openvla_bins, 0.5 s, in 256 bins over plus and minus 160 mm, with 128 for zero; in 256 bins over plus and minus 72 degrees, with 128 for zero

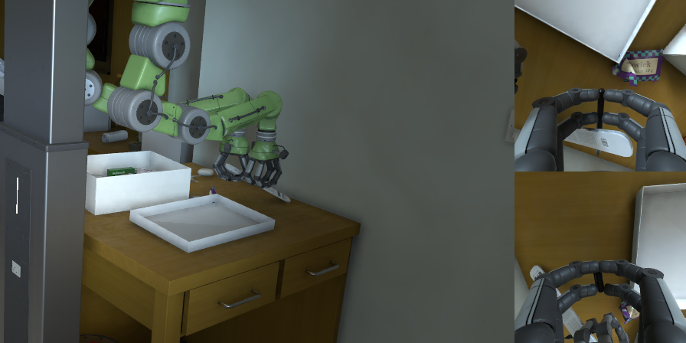R 17 48 1903, -6 96 28, -70 16 -70, 0, tips 18 -7 129, 18 5 129, -18 12 129, -18 -12 129. L -80 30 1978, -9 97 25, -95 -16 26, 4, tips 18 11 130, 18 -9 129, -18 -9 130, -18 10 130. Base. Camera 603, 11 -96 -25

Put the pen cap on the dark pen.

57 82 157 132 130 124 0 128 128 128 128 128 128 128 128 128 128 128 128 65 88 166 120 201 147 0 128 127 128 128 129 127 128 129 128 128 128 128 128 128 128
